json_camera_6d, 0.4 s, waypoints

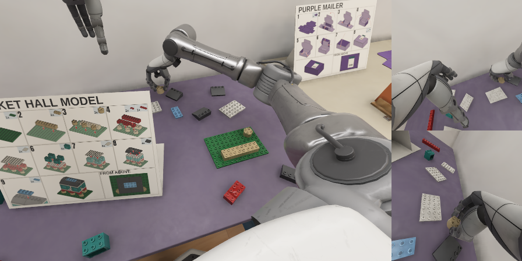R -151 -183 787, 0 65 76, -98 -13 12, 23, tips 15 31 134, 26 70 135, 6 70 135, -11 46 60. L -251 -240 488, 0 66 75, 54 63 -55, 104, tips 9 10 133, 25 -112 135, 6 -113 135, -11 -113 131. Base. Camera 535, 0 -66 -75
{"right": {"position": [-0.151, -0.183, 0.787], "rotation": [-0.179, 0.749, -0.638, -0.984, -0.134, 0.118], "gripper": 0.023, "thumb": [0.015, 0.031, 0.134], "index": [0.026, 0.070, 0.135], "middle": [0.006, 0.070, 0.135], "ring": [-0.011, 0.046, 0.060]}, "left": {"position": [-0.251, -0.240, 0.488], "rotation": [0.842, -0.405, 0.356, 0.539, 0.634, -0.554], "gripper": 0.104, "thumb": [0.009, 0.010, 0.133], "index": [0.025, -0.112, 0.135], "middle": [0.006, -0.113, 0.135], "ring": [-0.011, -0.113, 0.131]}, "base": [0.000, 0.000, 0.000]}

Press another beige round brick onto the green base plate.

{"right": {"position": [-0.075, -0.138, 0.743], "rotation": [-0.058, 0.756, -0.652, -0.998, -0.044, 0.037], "gripper": 0.008, "thumb": [0.017, 0.058, 0.125], "index": [0.024, 0.056, 0.131], "middle": [0.006, 0.059, 0.130], "ring": [-0.011, 0.047, 0.060]}, "left": {"position": [-0.251, -0.240, 0.488], "rotation": [0.842, -0.404, 0.357, 0.540, 0.635, -0.553], "gripper": 0.104, "thumb": [0.009, 0.010, 0.133], "index": [0.025, -0.112, 0.135], "middle": [0.006, -0.113, 0.135], "ring": [-0.011, -0.113, 0.131]}, "base": [0.000, 0.000, 0.000]}
